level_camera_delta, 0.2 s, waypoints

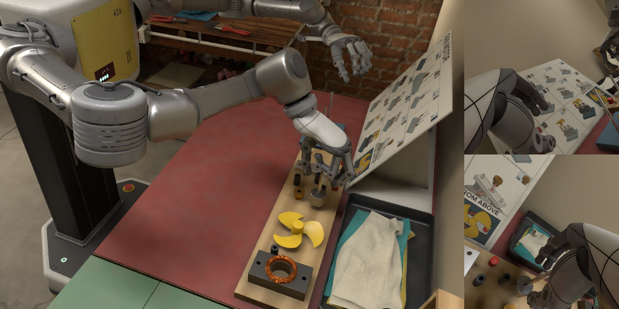R 192 569 641, -4 100 -6, 86 0 -51, 44, tips 14 20 134, 26 81 136, 7 80 135, -11 43 71. L 343 558 1054, 19 69 -70, -33 72 61, 39, tips 14 -23 134, 25 -79 136, 7 -79 135, -11 -80 132. Base. Camera 677, 0 63 78, 100 -1 0

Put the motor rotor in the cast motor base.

R500514500500498501499t500500500i500500500m500500500r500500500 L500501501501500501500t500500500m500500500 B500501500
